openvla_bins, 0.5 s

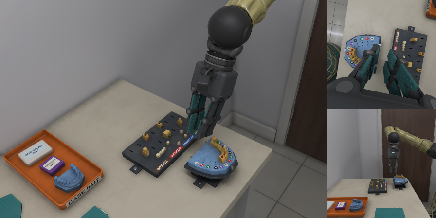R 84 41 770, -22 89 40, -69 -43 58, 21. Base. Camera 635, -6 -77 -63

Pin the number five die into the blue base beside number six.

91 96 196 125 113 117 48 128 128 128
